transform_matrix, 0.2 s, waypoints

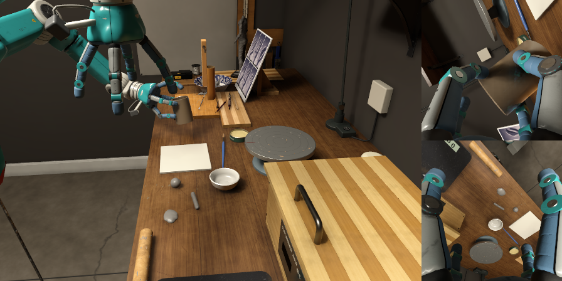R 412 79 1161, 0 0 -100, 0 100 0, 126, tips 0 -73 123, 72 0 123, 0 72 123, -72 0 123. L 464 572 930, 89 -41 -18, -30 -23 -93, 81, tips 0 42 124, 14 0 123, 0 -53 123, -55 0 127. Camera 512 -424 1339, 5 87 -49, 100 -7 -2
right matrix: -1.000 0.000 -0.002 0.412 0.000 1.000 0.000 0.079 0.002 0.000 -1.000 1.161; gripper: 0.126; thumb: 0.000 -0.073 0.123; index: 0.072 0.000 0.123; middle: 0.000 0.072 0.123; ring: -0.072 0.000 0.123
left matrix: -0.338 -0.298 0.893 0.464 -0.882 -0.232 -0.411 0.572 0.330 -0.926 -0.184 0.930; gripper: 0.081; thumb: 0.000 0.042 0.124; index: 0.014 0.000 0.123; middle: 0.000 -0.053 0.123; ring: -0.055 0.000 0.127

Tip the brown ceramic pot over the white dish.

right matrix: -1.000 0.000 -0.001 0.411 0.000 1.000 0.000 0.079 0.001 0.000 -1.000 1.161
left matrix: -0.338 -0.296 0.893 0.464 -0.882 -0.231 -0.411 0.572 0.328 -0.927 -0.183 0.931; gripper: 0.079; thumb: 0.000 0.039 0.123; index: 0.002 0.000 0.117; ring: -0.037 0.000 0.128
